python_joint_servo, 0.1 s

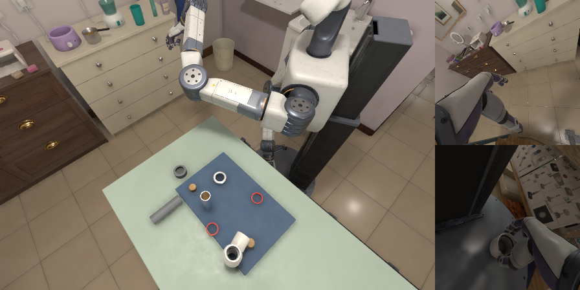R joints 20 8 -114 70 45 -22 -37, 59 73 316, 0 0 -100, -50 87 0, 51, tips 14 13 124, 24 78 125, 6 79 125, -9 40 58, -21 39 53. L joints 95 1 -70 73 53 -97 64, 619 -83 983, 0 0 -100, -100 0 0, 96, tips 15 12 123, 24 -105 124, 6 -106 125, -10 -40 66, -21 -39 60. Torso joints 528. Base. Camera 121 712 1529, 23 -51 -83, -94 -35 -4
right.servo_j([0.354, 0.148, -1.991, 1.226, 0.779, -0.378, -0.650])
right.gripper.move(0.051)
right.move_thumb(0.014, 0.013, 0.124)
right.move_index(0.024, 0.078, 0.125)
right.move_middle(0.006, 0.079, 0.125)
right.move_ring(-0.009, 0.040, 0.058)
right.move_little(-0.021, 0.039, 0.053)
left.servo_j([1.652, 0.017, -1.213, 1.281, 0.929, -1.695, 1.120])
left.gripper.move(0.096)
left.move_thumb(0.015, 0.012, 0.123)
left.move_index(0.024, -0.105, 0.124)
left.move_middle(0.006, -0.106, 0.125)
left.move_ring(-0.010, -0.040, 0.066)
left.move_little(-0.021, -0.039, 0.060)
torso.move(0.528)
base.move(0.000, 0.000, 0.000)

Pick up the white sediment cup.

right.servo_j([0.371, 0.230, -1.928, 1.408, 0.686, -0.488, -0.575])
right.gripper.move(0.036)
right.move_thumb(0.018, 0.054, 0.112)
right.move_index(0.022, 0.057, 0.120)
right.move_middle(0.006, 0.060, 0.119)
right.move_ring(-0.010, 0.040, 0.057)
right.move_little(-0.021, 0.040, 0.052)
left.move_index(0.024, -0.106, 0.124)
left.move_ring(-0.009, -0.040, 0.067)
left.move_little(-0.021, -0.038, 0.061)
